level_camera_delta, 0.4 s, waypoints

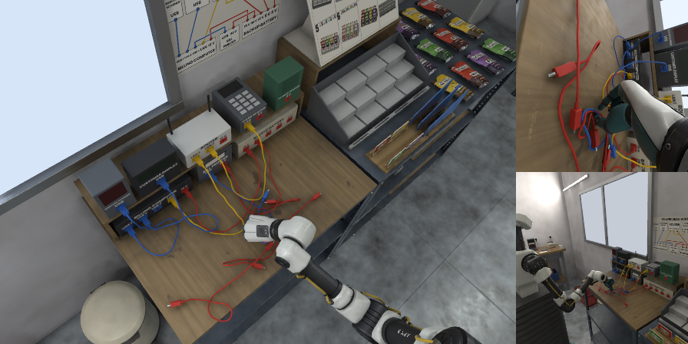R 43 1122 446, -4 87 49, -100 0 -8, 4, tips 15 33 124, 15 61 125, 6 44 74, -10 40 66, -22 39 59. Base. Camera 1967, 4 86 51, 100 -5 0

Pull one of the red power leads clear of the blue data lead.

R500502500500500500496t500505500i500495500m500500500r500500501l500500500 B500500500
